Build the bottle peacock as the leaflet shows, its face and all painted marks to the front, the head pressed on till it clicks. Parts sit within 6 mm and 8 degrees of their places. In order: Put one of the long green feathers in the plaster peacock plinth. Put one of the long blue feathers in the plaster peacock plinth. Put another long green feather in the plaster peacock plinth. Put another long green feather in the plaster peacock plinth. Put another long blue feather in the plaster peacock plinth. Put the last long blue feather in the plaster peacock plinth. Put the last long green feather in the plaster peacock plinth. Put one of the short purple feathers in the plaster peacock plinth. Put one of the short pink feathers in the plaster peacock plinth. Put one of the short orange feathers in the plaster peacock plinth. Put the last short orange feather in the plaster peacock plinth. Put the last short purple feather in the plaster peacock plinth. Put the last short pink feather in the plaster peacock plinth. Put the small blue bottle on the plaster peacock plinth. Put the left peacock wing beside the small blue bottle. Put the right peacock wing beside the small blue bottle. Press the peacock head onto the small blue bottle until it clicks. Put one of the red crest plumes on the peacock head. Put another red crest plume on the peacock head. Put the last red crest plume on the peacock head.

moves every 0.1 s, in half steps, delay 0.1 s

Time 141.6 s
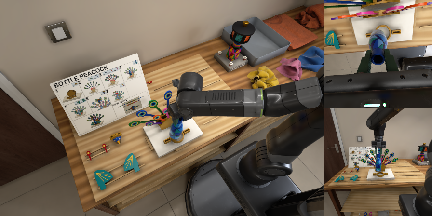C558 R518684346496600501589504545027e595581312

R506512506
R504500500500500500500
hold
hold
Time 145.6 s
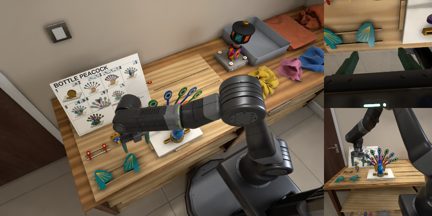C558 R471706324506597475589506544097e547600315

R455584457492502489500
R473568467494500490500
R489546478497500494500
R500522488
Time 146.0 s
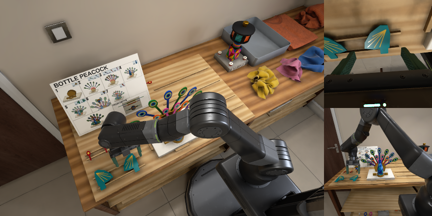C558 R462723315515594470590500544100e530615313

hold
R503498499500500500500
R500498500
hold
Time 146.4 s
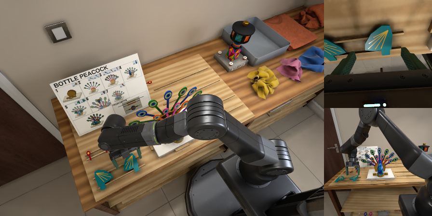C558 R462724314515594470590500544100e528616313

R503502499500500500485
R506518494
R510536487
R509540484499500502500
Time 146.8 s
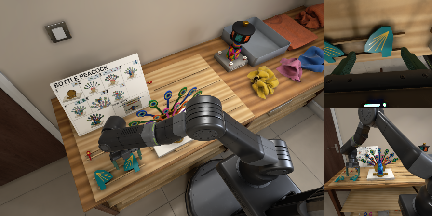C558 R462727313515594470590499544100e527617313

R508534486
R506520494
R503506499
hold
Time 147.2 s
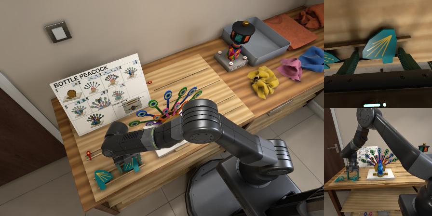C558 R463734311515594469590500544085e525620312

hold
hold
hold
R503498499500500500483
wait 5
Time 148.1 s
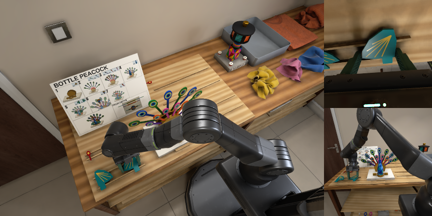C558 R463734311515594469590500544071e525620312

R500488500498500503500
R502472501498500508496
R506458506495502522500
R512450511491504545500
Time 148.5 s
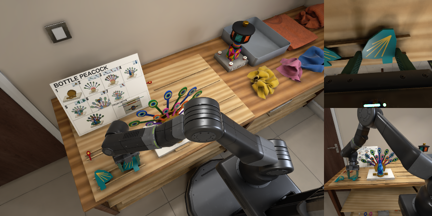C558 R463731311512594468590503544071e527618312

R518446517494506561500
R524448523502510565500
R531452526513514562500
R536456529522516558500
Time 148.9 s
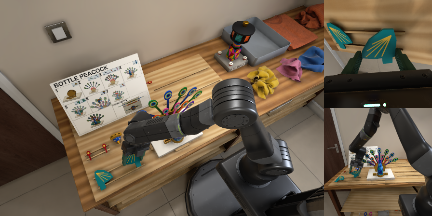C558 R466722314478591464584536540071e546601315

R538464530529516551500
R538472530534518542500
R541476530538518535500
R546482533546520528500
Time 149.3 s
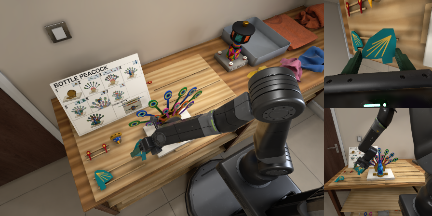C558 R475712321436576488567563541071e563590313

R550486537553524520500
R555492537558526512500
R555500540561526502500
R555504540563528494500
